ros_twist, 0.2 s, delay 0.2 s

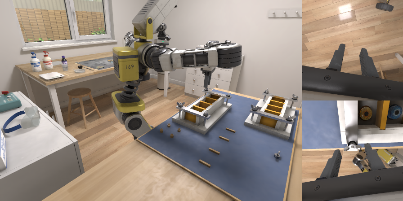R 352 -219 123, 1 0 -100, -80 -60 -1, 50. L 330 350 200, 0 0 -100, -100 2 0, 32. Base. Camera -309 -953 452, 35 83 -42, 92 -39 1

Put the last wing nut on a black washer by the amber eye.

right_twist: {linear: {x: -0.006, y: -0.040, z: 0.060}, angular: {x: 0.02, y: 0.04, z: 0.22}}
right_gripper: {position: 0.050}
left_twist: {linear: {x: 0.000, y: 0.000, z: 0.000}, angular: {x: 0.00, y: 0.00, z: 0.00}}
left_gripper: {position: 0.032}
cmd_vel: {linear: {x: 0.000, y: 0.000}, angular: {z: 0.00}}
